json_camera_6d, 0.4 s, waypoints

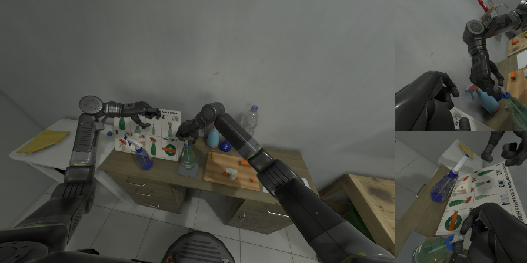R -53 51 639, -3 71 70, -95 -24 20, 6, tips 19 31 107, 18 60 108, 6 44 65, -10 42 59, -22 41 53. L -191 -40 588, 50 48 72, -81 55 20, 23, tips 16 -20 106, 17 -74 107, 6 -44 74, -10 -40 66, -21 -39 59. Base. Head 7 44. Camera 688, 0 -71 -70
{"right": {"position": [-0.053, 0.051, 0.639], "rotation": [-0.311, 0.657, -0.687, -0.950, -0.241, 0.199], "gripper": 0.006, "thumb": [0.019, 0.031, 0.107], "index": [0.018, 0.060, 0.108], "middle": [0.006, 0.044, 0.065], "ring": [-0.010, 0.042, 0.059], "little": [-0.022, 0.041, 0.053]}, "left": {"position": [-0.191, -0.040, 0.588], "rotation": [0.300, 0.684, -0.665, -0.813, 0.547, 0.196], "gripper": 0.023, "thumb": [0.016, -0.020, 0.106], "index": [0.017, -0.074, 0.107], "middle": [0.006, -0.044, 0.074], "ring": [-0.010, -0.040, 0.066], "little": [-0.021, -0.039, 0.059]}, "base": [0.000, 0.000, 0.000], "head": [0.121, 0.762]}

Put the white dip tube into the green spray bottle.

{"right": {"position": [-0.052, 0.057, 0.646], "rotation": [-0.311, 0.658, -0.686, -0.950, -0.242, 0.198], "gripper": 0.003, "thumb": [0.019, 0.032, 0.106], "index": [0.019, 0.056, 0.107], "middle": [0.006, 0.044, 0.065], "ring": [-0.010, 0.041, 0.059], "little": [-0.021, 0.041, 0.053]}, "left": {"position": [-0.191, -0.041, 0.589], "rotation": [0.300, 0.684, -0.664, -0.814, 0.547, 0.196], "gripper": 0.023, "thumb": [0.016, -0.020, 0.106], "index": [0.016, -0.073, 0.107], "middle": [0.006, -0.044, 0.074], "ring": [-0.010, -0.040, 0.066], "little": [-0.022, -0.039, 0.059]}, "base": [0.000, 0.000, 0.000], "head": [0.121, 0.762]}
